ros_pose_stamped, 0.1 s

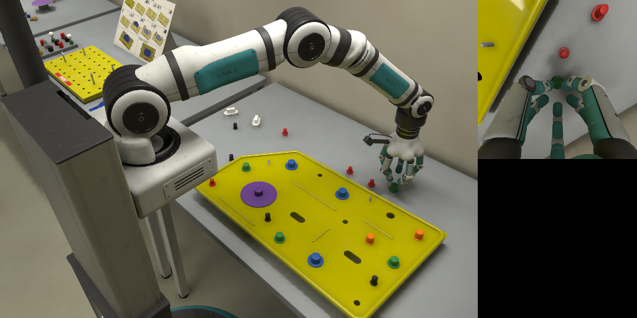R 691 -255 23, 0 0 -100, 97 -24 0, 32, tips 0 -24 147, 23 -7 146, 14 20 147, -14 20 146, -22 -7 146. Base. Camera -239 -686 885, 48 60 -64, 75 -66 -6
pose: {position: {x: 0.6913, y: -0.2554, z: 0.0229}, orientation: {x: -0.789, y: -0.614, z: 0.002, w: 0.000}}
gripper: {position: 0.0319}
thumb: {thumb_x: 0.0000, thumb_y: -0.0237, thumb_z: 0.1468}
index: {index_x: 0.0231, index_y: -0.0074, index_z: 0.1462}
middle: {middle_x: 0.0141, middle_y: 0.0196, middle_z: 0.1465}
ring: {ring_x: -0.0137, ring_y: 0.0197, ring_z: 0.1463}
little: {little_x: -0.0225, little_y: -0.0072, little_z: 0.1462}
base: {forward: 0.0000, left: 0.0000, turn_left: 0.000}

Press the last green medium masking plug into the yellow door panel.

pose: {position: {x: 0.6915, y: -0.2556, z: -0.0063}, orientation: {x: -0.789, y: -0.614, z: 0.001, w: -0.001}}
gripper: {position: 0.0300}
thumb: {thumb_x: 0.0000, thumb_y: -0.0217, thumb_z: 0.1468}
index: {index_x: 0.0221, index_y: -0.0074, index_z: 0.1462}
middle: {middle_x: 0.0131, middle_y: 0.0186, middle_z: 0.1465}
ring: {ring_x: -0.0137, ring_y: 0.0187, ring_z: 0.1463}
little: {little_x: -0.0215, little_y: -0.0072, little_z: 0.1462}
base: {forward: -0.0002, left: 0.0000, turn_left: 0.000}
